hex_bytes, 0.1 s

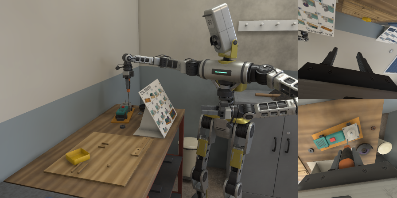R -156 377 1689, -1 100 0, 18 0 98, 29. L 267 369 1105, -99 0 16, -16 0 -99, 60. Base. Camera 584, 0 27 96, 100 1 0

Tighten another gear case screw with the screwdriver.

8017FF7CD8037FD78ED3F800800800800800800740800800800
